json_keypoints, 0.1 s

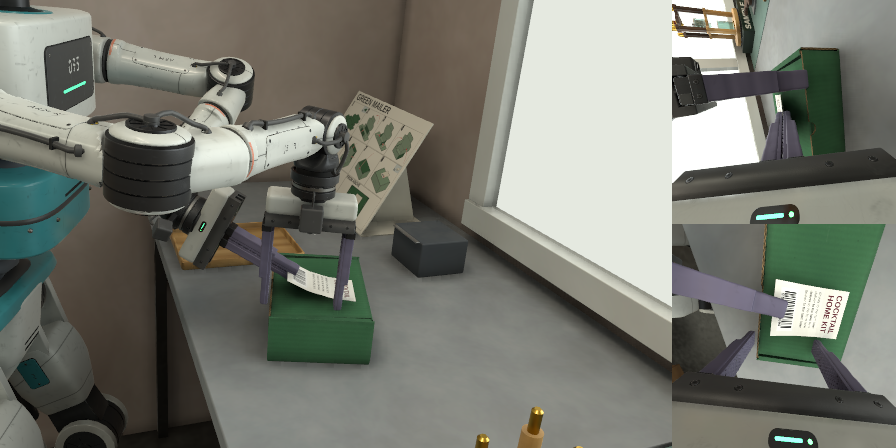R 506 -121 88, -4 0 -100, 100 -1 -4, 100. L 487 -61 105, 89 -17 -42, -43 -1 -90, 0. Base. Camera 473 -989 536, 8 93 -35, 99 -6 8
{"right": {"points": [510.3, -120.7, 208.1, 445.8, -120.2, 90.4, 566.0, -121.3, 86.0]}, "left": {"points": [379.5, -41.5, 154.9, 482.3, -61.5, 95.4, 490.9, -61.3, 113.6]}, "base": [0.0, 0.0, 0.000]}

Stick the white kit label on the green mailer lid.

{"right": {"points": [511.5, -122.1, 202.1, 445.0, -121.4, 85.5, 565.1, -123.2, 79.0]}, "left": {"points": [378.1, -41.7, 144.8, 478.3, -61.8, 79.9, 492.1, -61.5, 109.1]}, "base": [0.0, -0.1, 0.000]}
